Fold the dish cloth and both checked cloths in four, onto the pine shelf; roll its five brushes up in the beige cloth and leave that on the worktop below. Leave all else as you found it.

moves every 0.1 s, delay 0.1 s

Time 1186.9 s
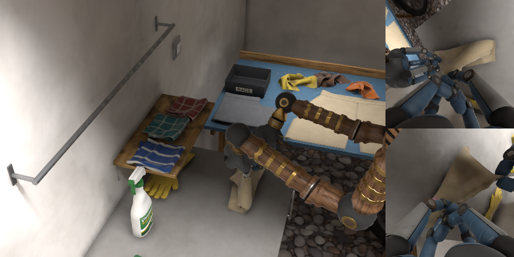C536 R557811609457583465416478550000t500495675i475500613m500514680r514500653e678755581 L546791587517587547514545412000t500506675i475500613m500487679r516500650e616752492

R495501501500502501500 L495503501
R495501501500502502500 L496502501
L498501500
hold
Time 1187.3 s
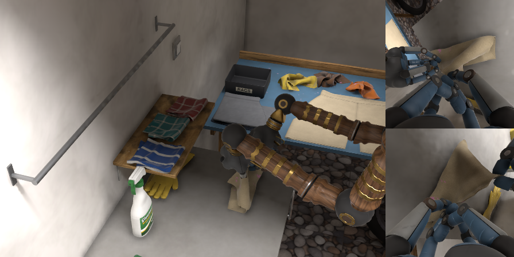C536 R555812610454582466418476552000t500495675i475500613m500514680r514500653e677755581 L544793588516587547514545412000t500506675i475500613m500487679r516500650e615751494

hold
hold
hold
hold
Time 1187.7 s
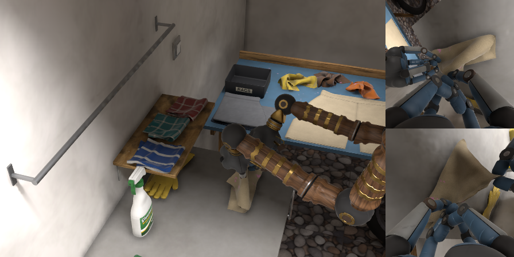C536 R554812610454582466418475552000t500495675i475500613m500514680r514500653e677755581 L543793588516587547514545412000t500506675i475500613m500487679r516500650e615751494

hold
hold
hold
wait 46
Rt500501499m500493496
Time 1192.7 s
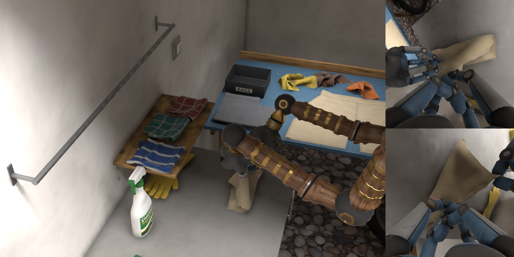C536 R554812610454582466418475552000t500495675i475500613m500514680r514500653e677755581 L543793588516587547514545412000t500506675i475500613m500487679r516500650e615751494

Rt500489503m500506501
hold
Rt500489503m500506501
Rt500489502m500506500
Rt500489502m500506500
